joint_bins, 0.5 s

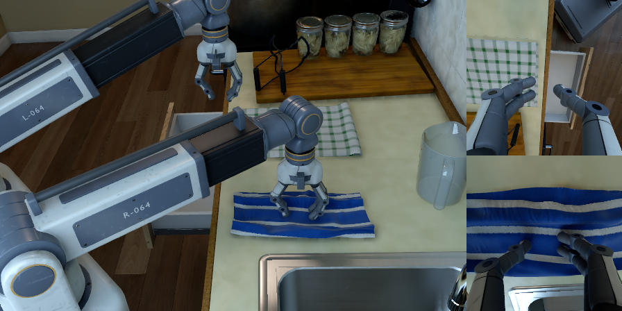R joints 12 92 104 -1 -92 34, 564 -278 932, 0 -1 -100, 70 -72 1, 39, tips 0 -29 146, 12 28 147, -12 28 146. L joints -12 105 197 0 -105 -32, 634 45 1069, -1 0 -100, -71 70 0, 26, tips 0 23 145, 12 -21 147, -12 -21 146. Torso joints 649. Camera -27 -782 1693, 50 61 -61, 73 -67 -7

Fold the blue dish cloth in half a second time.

128 128 126 127 131 128 21 128 140 125 128 119 126 128 119 126 128 128 128 128 128 128 53 128 128 128 128 128 128 128 128 128 128
